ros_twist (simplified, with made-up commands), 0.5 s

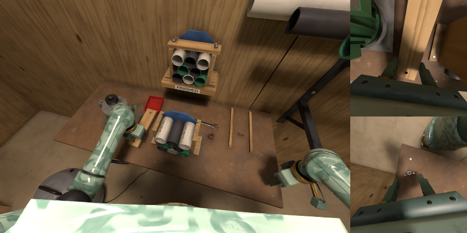R 259 -396 62, 1 -1 -100, -27 96 -1, 50. L 428 204 54, 14 -1 -99, -33 -94 -4, 55. Base. Head 3 54. Camera 114 3 664, 59 3 -81, 5 -100 0

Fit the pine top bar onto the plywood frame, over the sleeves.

right_twist: {linear: {x: -0.003, y: 0.000, z: -0.001}, angular: {x: 0.02, y: 0.02, z: 0.03}}
right_gripper: {position: 0.050}
left_twist: {linear: {x: 0.021, y: -0.037, z: 0.229}, angular: {x: -0.28, y: -0.74, z: -1.03}}
left_gripper: {position: 0.045}
cmd_vel: {linear: {x: 0.000, y: 0.000}, angular: {z: 0.000}}
head: {pan: 0.00, tilt: 0.00}
